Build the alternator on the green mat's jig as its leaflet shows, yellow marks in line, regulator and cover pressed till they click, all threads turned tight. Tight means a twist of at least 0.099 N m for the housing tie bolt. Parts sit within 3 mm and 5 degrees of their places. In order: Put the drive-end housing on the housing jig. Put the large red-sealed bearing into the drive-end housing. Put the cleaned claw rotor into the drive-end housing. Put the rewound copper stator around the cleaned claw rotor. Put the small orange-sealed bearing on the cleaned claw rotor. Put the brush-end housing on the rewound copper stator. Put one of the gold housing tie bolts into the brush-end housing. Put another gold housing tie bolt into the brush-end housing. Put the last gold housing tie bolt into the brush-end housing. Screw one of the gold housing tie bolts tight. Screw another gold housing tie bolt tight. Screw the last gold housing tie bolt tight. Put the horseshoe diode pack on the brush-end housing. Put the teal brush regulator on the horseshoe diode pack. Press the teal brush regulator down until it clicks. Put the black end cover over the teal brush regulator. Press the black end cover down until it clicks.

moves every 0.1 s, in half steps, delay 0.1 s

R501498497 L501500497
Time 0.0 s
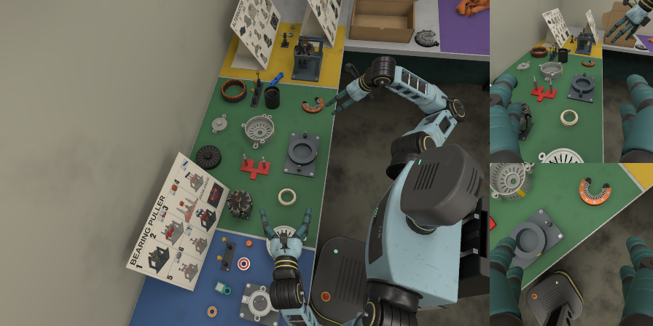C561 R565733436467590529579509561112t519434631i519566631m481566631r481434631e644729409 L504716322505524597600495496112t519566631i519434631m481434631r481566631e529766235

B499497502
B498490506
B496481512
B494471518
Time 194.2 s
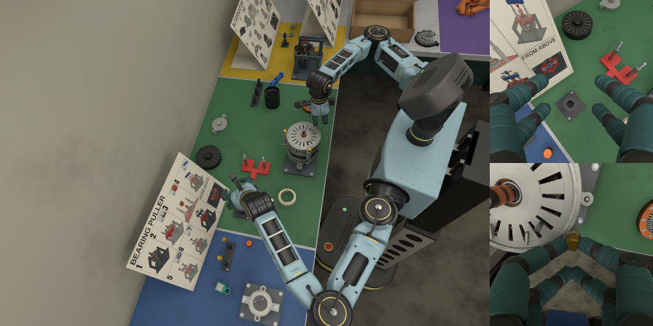C561 R544756431509600500500500600008t518490631i519514630m481505630r481495630e596710482 L464740354461574554581500558047t519532631i519468631m481468631r481532631e526705258

Ri498468480
Rt501511495i499482492m500484491r500516491
R506494499t500501500i500501500m500499500r500501500
Rt500498500i500502500m500502500r500498500
Rt500496500i500504500m500504500r500496500
R503498501t500493500i500506500m500510500r500490500
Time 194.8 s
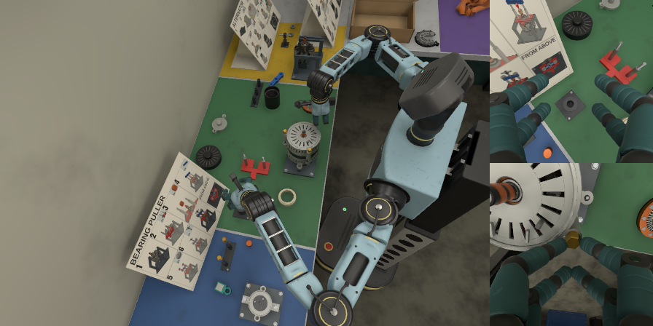C561 R544755431509600500501500600013t518488631i519517631m481507631r481493631e596710482 L464740354461574554581500558047t519532631i519468631m481468631r481532631e526705258

Rt501494500i500507500m500510500r500490500
Ri500503500r500492500
Ri500497500r500495500
Ri500496500
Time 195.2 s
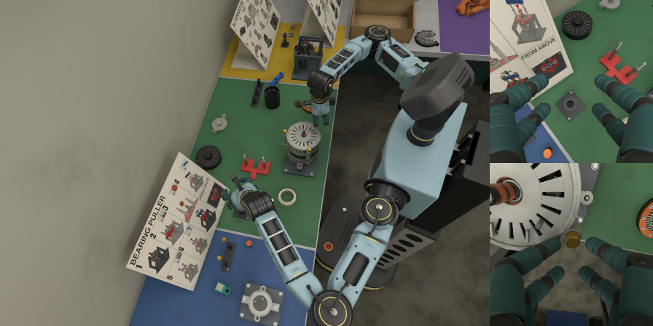C561 R544755431509600500501500600024t518482631i519522631m481517631r481483631e596710482 L464740354461574554581500558047t519532631i519468631m481468631r481532631e526705259

hold
Rm500501500
R502496499t500498500i500501500m500502500r500498500
R500476496500496500500
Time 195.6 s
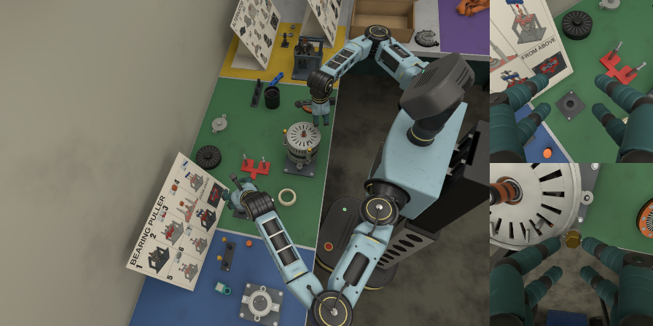C561 R544755431509600500501500600021t519481631i519519631m481518631r481482631e596710482 L464740354461574554581500558047t519532631i519468631m481468631r481532631e526705259

R498452487500490500500t500499500e485470496
R493444472500478500500e470454488 Le500502500
R488452457500466500500e457460480
R482466444500456500500e447468472
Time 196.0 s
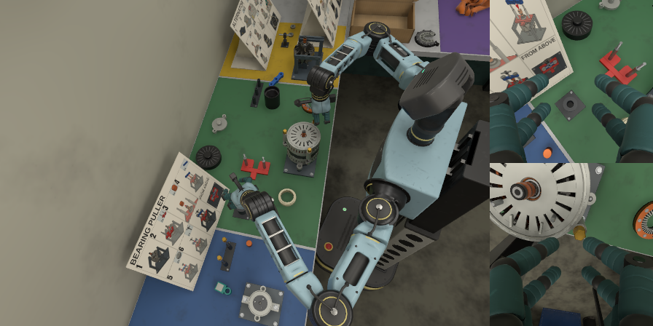C561 R543748428509600501493500600024t519480631i519520631m481520631r481480631e594706481 L464740354461574554581500558047t519532631i519468631m481468631r481532631e526705259

R478478435500448500500e441464464
R478486431500446500500e442466461
R478490431500444500500
R478500431498444501500
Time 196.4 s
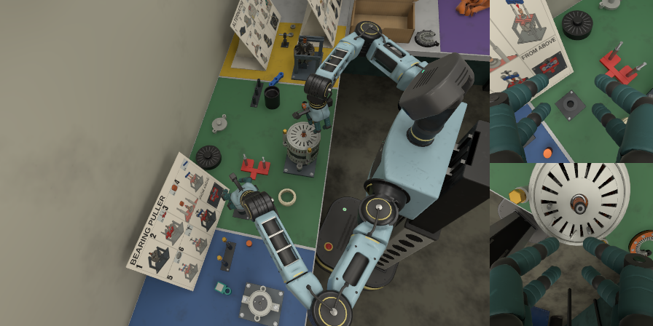C561 R539744417509600504463500593024t519480631i519520631m481520631r481480631e584700475 L464740354461574554581500558047t519532631i519468631m481468631r481532631e526705259

R478510431498444501500
R481524436498450501500
R485532445498456501500
R490528465499470503500
